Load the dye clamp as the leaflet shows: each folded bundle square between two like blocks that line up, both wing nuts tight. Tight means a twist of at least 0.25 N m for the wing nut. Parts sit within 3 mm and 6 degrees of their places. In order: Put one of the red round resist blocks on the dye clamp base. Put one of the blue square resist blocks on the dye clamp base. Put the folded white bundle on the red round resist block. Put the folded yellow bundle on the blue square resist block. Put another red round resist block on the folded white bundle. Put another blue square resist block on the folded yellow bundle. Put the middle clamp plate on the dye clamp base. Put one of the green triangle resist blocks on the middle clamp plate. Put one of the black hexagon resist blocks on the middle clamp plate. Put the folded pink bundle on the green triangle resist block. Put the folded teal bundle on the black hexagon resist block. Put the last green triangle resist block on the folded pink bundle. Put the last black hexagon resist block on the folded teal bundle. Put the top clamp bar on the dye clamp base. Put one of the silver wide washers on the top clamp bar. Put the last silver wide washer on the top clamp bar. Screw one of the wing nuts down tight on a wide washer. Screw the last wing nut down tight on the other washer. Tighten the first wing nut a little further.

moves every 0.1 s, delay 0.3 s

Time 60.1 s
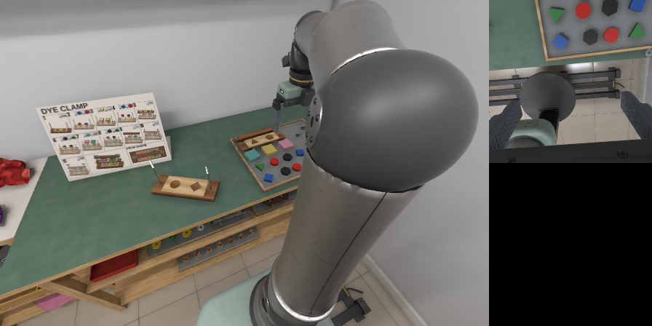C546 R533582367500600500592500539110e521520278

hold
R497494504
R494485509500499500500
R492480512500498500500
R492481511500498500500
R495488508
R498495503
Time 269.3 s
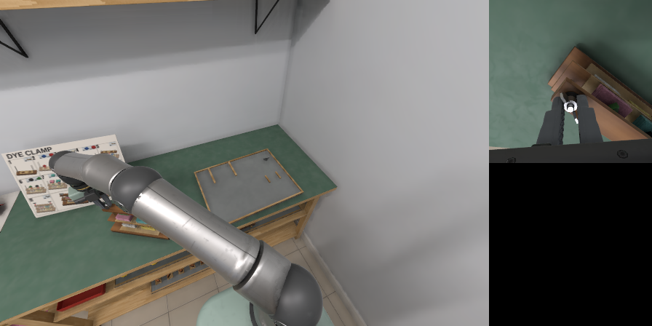C546 R362660349500600500589500546013e441580308

R500500499499556500500
R500500500500556499500
R500500500500556499500
R500500500500556500500
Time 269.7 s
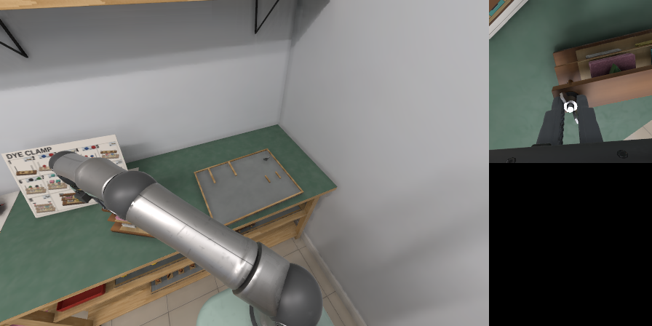C546 R363660349499600500596501471013e439580304

R500500500500557500500
R500500500500557500500
R500500500501552500500
R500500500501532500500
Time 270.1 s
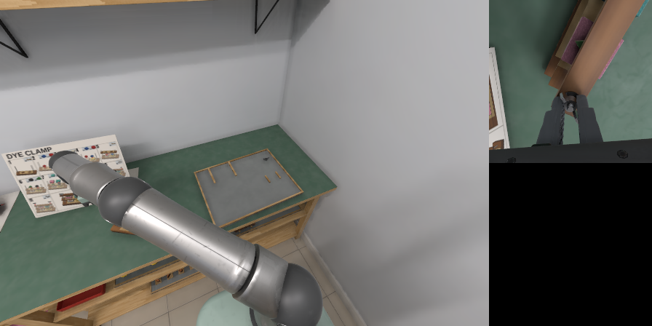C546 R363660349500600500530500405013e437582302

R500500500500511500500
hold
hold
R500500500500500500533
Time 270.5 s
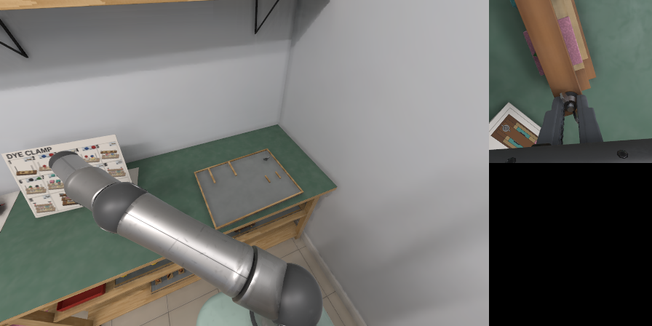C546 R363660349500600500462500407013e436582299

hold
hold
hold
R500500500500487500500
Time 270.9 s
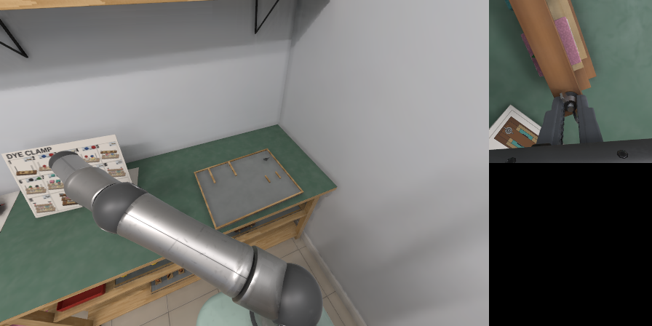C546 R363660349500600500458500409028e436582299

R500500500500464500500
R500500501500448500500
R500500500500444500500
R500500500500444500500
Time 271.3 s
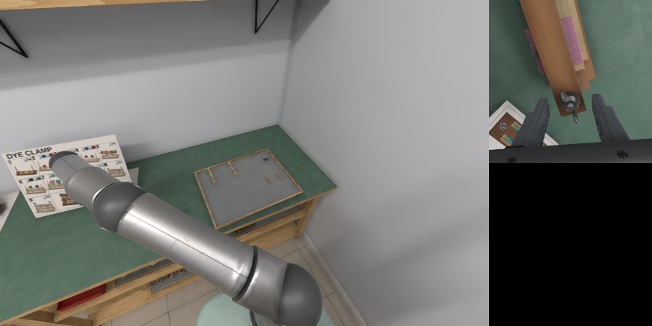C546 R363660349500600500474500403046e436582299

R500500500500444500500
R500500500500444500500
R500500500500443500500
R500500500500443500500
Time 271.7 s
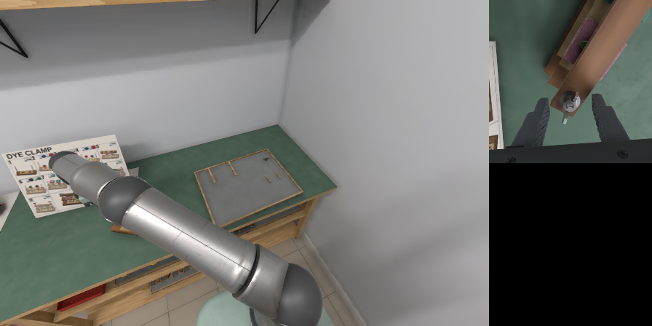C546 R362660349500600500556500417046e438581302

R500500500500444500500
R500500500500444500500
R500500500500444500500
R500500500500444500500
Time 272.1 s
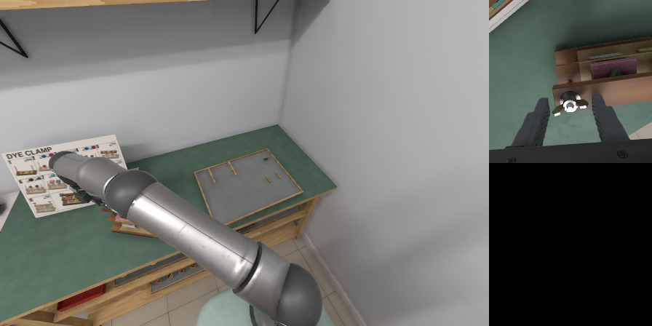C546 R363660349500600500600500490046e439581305

R500500500500444500500
R500500500500444500500
R500500500500443499500
R500500499500443499500
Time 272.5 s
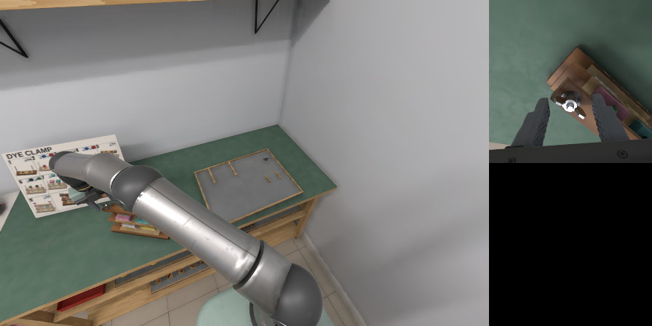C546 R362660349499600500579500561046e441580309

R500501500500444500500
R500501500500444500500
R500500500500444500500
R500500500500444500500
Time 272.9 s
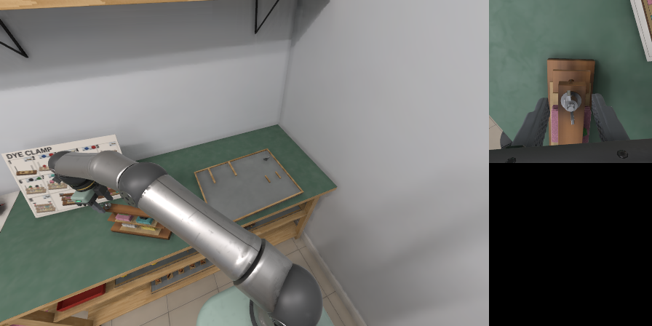C546 R362660349500600500492500600046e443581312

R500500500500444500500
R500500500500444500500
R500500500500443500500
R500500500500443500500
